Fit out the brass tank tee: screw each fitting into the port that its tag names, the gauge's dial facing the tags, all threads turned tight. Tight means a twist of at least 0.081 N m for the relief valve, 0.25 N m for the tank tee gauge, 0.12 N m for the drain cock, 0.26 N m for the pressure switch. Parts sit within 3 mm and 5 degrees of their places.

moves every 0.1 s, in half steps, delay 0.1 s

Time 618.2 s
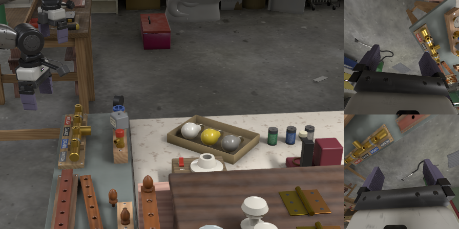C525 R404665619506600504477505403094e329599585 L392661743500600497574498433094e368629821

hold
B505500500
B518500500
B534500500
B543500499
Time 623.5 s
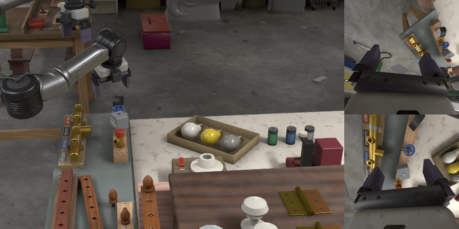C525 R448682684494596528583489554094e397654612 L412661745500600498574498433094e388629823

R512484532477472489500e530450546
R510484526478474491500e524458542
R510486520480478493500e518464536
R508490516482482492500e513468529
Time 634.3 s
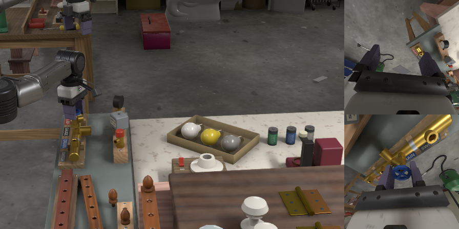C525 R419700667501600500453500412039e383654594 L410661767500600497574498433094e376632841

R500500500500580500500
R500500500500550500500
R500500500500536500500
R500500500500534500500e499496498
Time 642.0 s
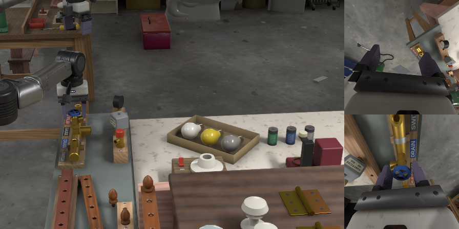C525 R419701667500600500401500484049e383655594 L410661767500600497574498433094e376632841

hold
hold
R500500500500474500500e499494498
R500500500500444500500
R500500500500416500500
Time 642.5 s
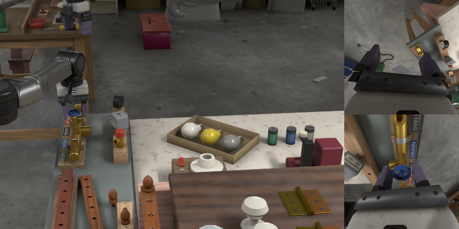C525 R419701667500600500405500470049e383654594 L410661767500600497574498433094e376632841

R500500500500396500500
R500500500500386500500e499494498
R500500500500384500500
R500500500500384500500
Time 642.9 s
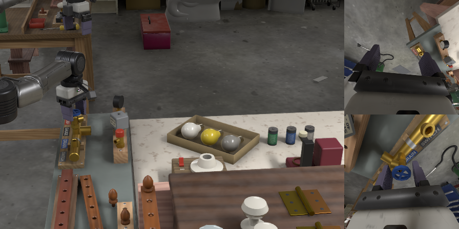C525 R419701667500600500463500407049e383654594 L410661767500600497574498433094e376632841

R500500500500384500500
R500500500500384500500e499494498
R500500500500384500500
R500500500500384500500
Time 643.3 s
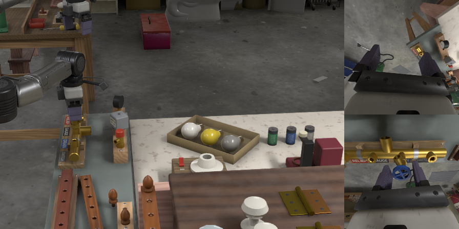C525 R419701667500600500537500407049e383653594 L410661767500600497574498433094e376632841

R500500500500384500500e499494498
R500500500500384500500
R500498500500384500500
R500500500500384500500
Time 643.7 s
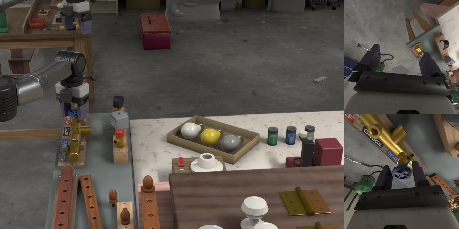C525 R419701667500600500598500479049e383652594 L410661767500600497574498433094e376632841

R500500500500384500500e499496498
R500500500500384500500
R500500500500384500500
R500500500500384500500e499496498
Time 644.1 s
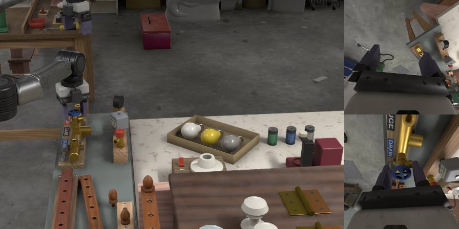C525 R419701667500600500579500562049e383652594 L410661767500600497574498433094e376632841

R500500500500384500500
R500500500500386500500
R500500500500384500500e503492503
R500500500500384500500 Le498496501
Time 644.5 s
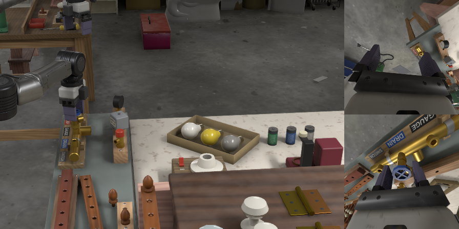C525 R419701667500600500504500600049e383651594 L410662767500600497574498433094e376633841

R500498500500388500500
R500500500500406500500
R500504500498430501479
R500500500500460500500
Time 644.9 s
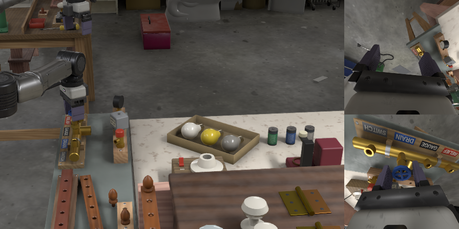C525 R419701667500600500443500582049e383650594 L410661767500600498574498433094e375632841

R500498500500484500500
hold
R500500500
hold
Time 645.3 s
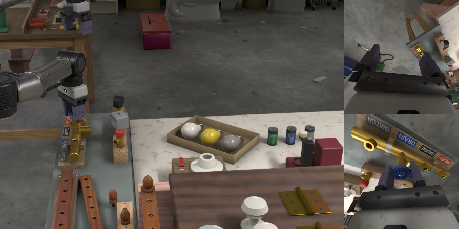C525 R419701667500600500433500574040e383650594 L410661767500600497574498433094e375632841

hold
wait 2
R500500500500536500500
R500500500500574500500
R500500500500598500500
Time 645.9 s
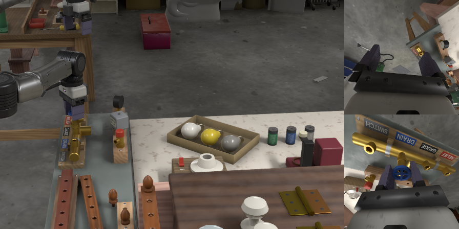C525 R419701667499600500448500585039e383650594 L410661767500600497574498433094e375632841

R500500500500606500500
R500500500500610500500
R500502500500612500500
R500502500500612500500e500496500
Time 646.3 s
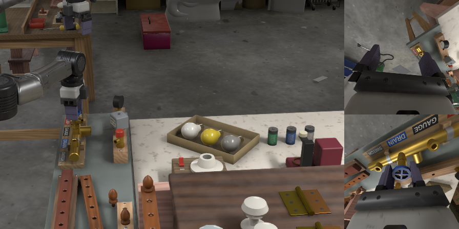C525 R419701667499600500525500597039e383651594 L410661767500600497574498433094e375632841

R500502500500610500500
R500502500500610500500
R500502500500612500500
R500502500500612500500
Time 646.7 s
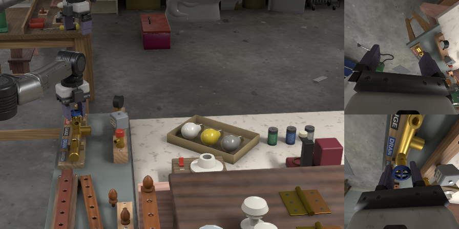C525 R419701668500600501593500537039e383652594 L410661767500600497574498433094e375632841

R500502500500610500500
R499502498500610500500e500496500
R499502498500612500500
R499502498500612500500
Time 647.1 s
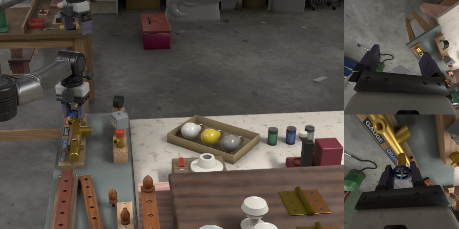C525 R419701668500600501590500456039e383652594 L410661767500600497574498433094e375632841

R499502498500612500500
R499502498500612500500
R499502498500610500500
R499502498500610500500e501498502
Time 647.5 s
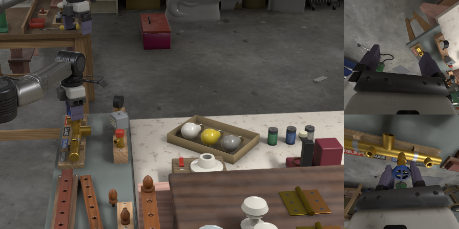C525 R419701667500600500528500404039e383654594 L410661767500600497574498433094e375632841

R500502500500612500500
R500502500500612500500
R498502501500612500500
R498502501500610500500
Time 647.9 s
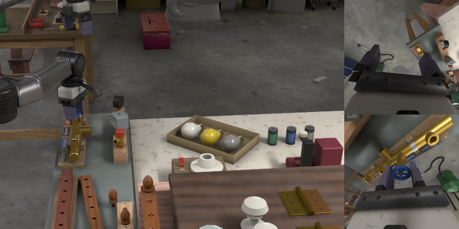C525 R419701667500600500447500415039e383654594 L410661767500600497574498433094e375632841

R498502501500608500500e499498498
R498502501500602500500
R500502500500588500510
R500502500500554500500
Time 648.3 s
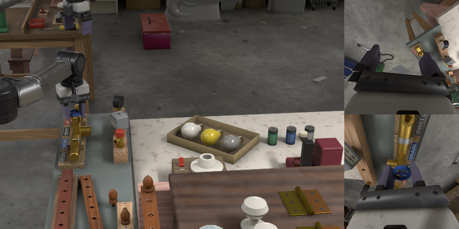C525 R419701667500600500406500467039e383654594 L410661767500600497574498433094e375632841

R500502500500522500500
R500500500500506500500
hold
hold
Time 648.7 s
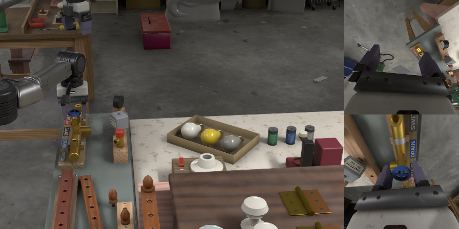C525 R419701667500600500401500484049e383655594 L410661767500600497574498433094e375632841

hold
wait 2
R500500500500474500500
R500500500500444500500
R500500500500416500500
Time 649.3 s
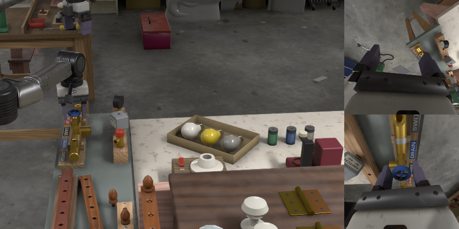C525 R419701667500600500404500471049e383654594 L410661767500600497574498433094e375632841

R500500500500396500500e499494498
R500500500500386500500
R500500500500384500500
R500500500500384500500
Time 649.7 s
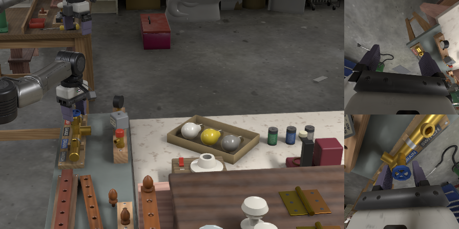C525 R419701667500600500452500412049e383654594 L410661767500600497574498433094e375632841

R500500500500382500500e499492498
R500500500500382500500
R500500500500384500500
R500500500500384500500
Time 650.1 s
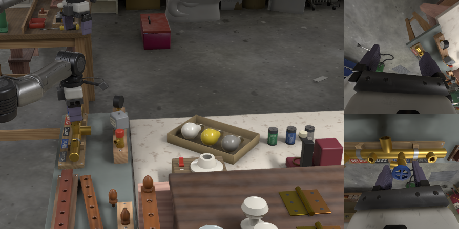C525 R419701667500600500547500412049e383653594 L410661767500600497574498433094e375632841

R500500500500384500500e499494498
R500500500500384500500
R500500500500386500500
R500500500500384500500
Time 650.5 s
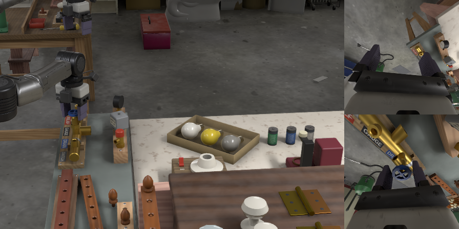C525 R419701667500600500598500479049e383652594 L410661767500600497574498433094e375632841

R500500500500384500500e499494498
R500500500500384500500
R500500500500384500500
R500500500500384500500
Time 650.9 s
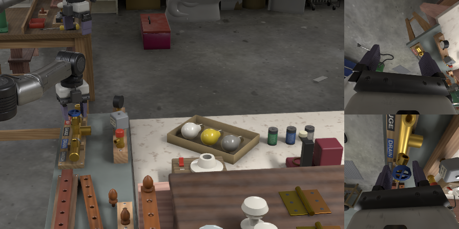C525 R419701667500600500579500562049e383652594 L410661767500600497574498433094e375632841

R500500500500384500500e503490503
R500500500500384500500
R500498500500384500500
R500498500500384500500
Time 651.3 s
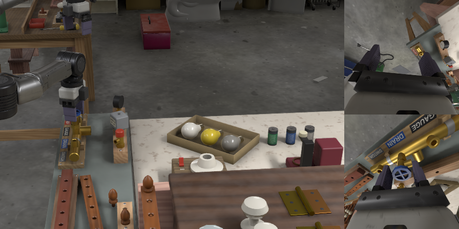C525 R419701667500600500504500600049e383651594 L410661767500600497574498433094e375632841

R500500500500388500500
R500500500500406500500
R500500500498430501479e503494503
R500502500498460501500
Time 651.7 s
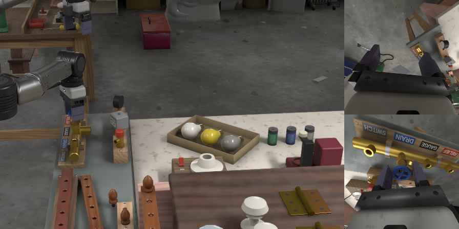C525 R419701667499600500438500579049e383651594 L410661767500600497574498433094e375632841

R502500499500484500500
hold
hold
R500500500500500500500
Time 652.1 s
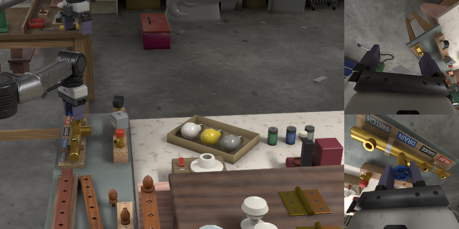C525 R419701667499600500433500574039e384650594 L410661767500600498574498433094e375632841

hold
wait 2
R500500500500536500500
R500500500500576500500
R500500500500598500500
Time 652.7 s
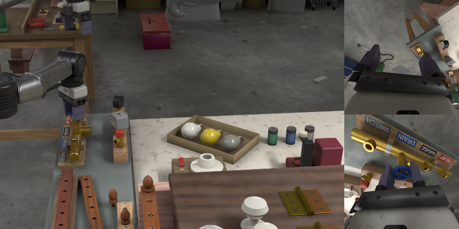C525 R419701667499600500448500585039e383651594 L410661767500600497574498433094e375632841

R500500500500606500500e500496500
R500500500500610500500
R500500500500612500500
R500500500499612498500
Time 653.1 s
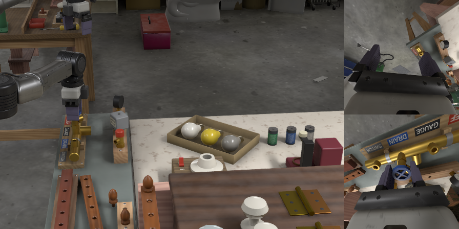C525 R419701667499600500524500597039e383651594 L410661767500600497574498433094e375632841

R500500500500610500500
R500500500500610500500
R500500500500612500500e501498502
R500500500500612500500
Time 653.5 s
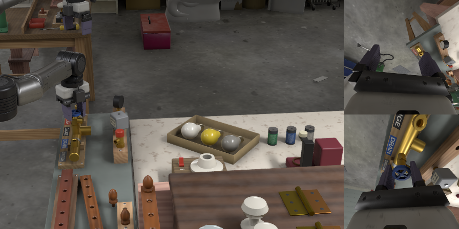C525 R419701667500600501588500547039e383652594 L410661767500600497574498433094e375632841

R500500500500612500500
R500500500500612500500
R500500500500610500500e500502500
R500500500500610500500
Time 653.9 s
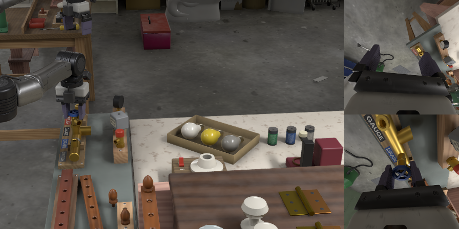C525 R419701667500600501594500466039e383653594 L410661767500600497574498433094e375632841

R500500500500612500500
R500500500500612500500e500500500
R500500500500612500500
R500500500500610500500
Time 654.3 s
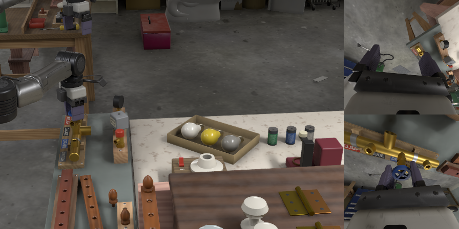C525 R419701667500600500547500412039e383653594 L410661767500600497574498433094e375632841

R500500500500610500500
R500500500500612500500e499500498
R500500500500500500500
hold
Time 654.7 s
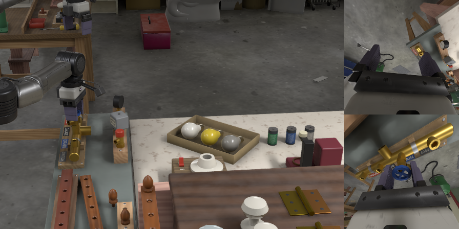C525 R419701667500600500469500405041e383654594 L410661767500600497574498433094e375632841

hold
hold
hold
R500500500500506500500
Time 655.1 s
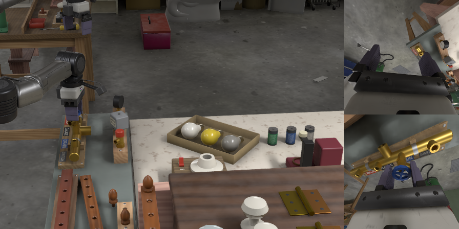C525 R419701667500600500489500401040e383654594 L410661767500600497574498433094e375632841

R500500500500532500500
R500500500500558500500
R500500500500556500500
R500500500500542500500
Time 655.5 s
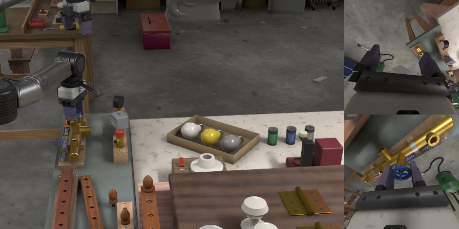C525 R419701667500600500459500409040e383654594 L410661767500600497574498433094e375632841

R500500500500530500500
R500500500500520500500
R500500500500516500500
hold
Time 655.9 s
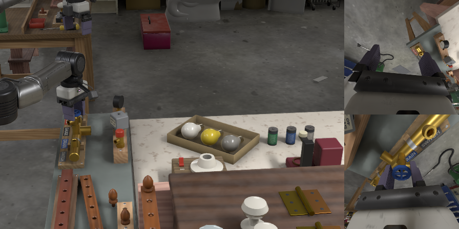C525 R419701667500600500447500415040e383655594 L410661767500600497574498433094e375632841

hold
R502500499500508500510
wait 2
R500500500500506500500
hold
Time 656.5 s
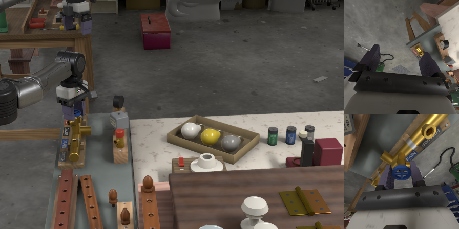C525 R419701667500600500446500416048e383655594 L410661767500600497574498433094e375632841

R500500500
hold
hold
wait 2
R500494500
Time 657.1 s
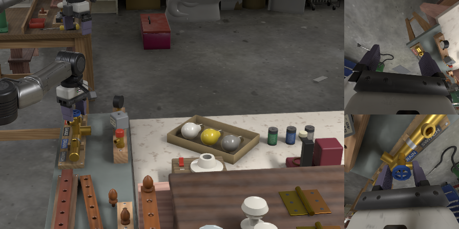C525 R419701667500600500444500417050e383655594 L410661767500600497574498433094e375632841

R500488500500498500500
R500480500500484500500
R502476499500466500500
R507472497500436500500
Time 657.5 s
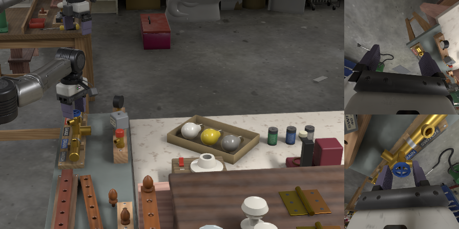C525 R419697667500600500455500411050e383653594 L410661767500600497574498433094e375632841

R512472493500410500493
R526476488500398500500
R536480482500394500500e503484503
R545486479498392501500
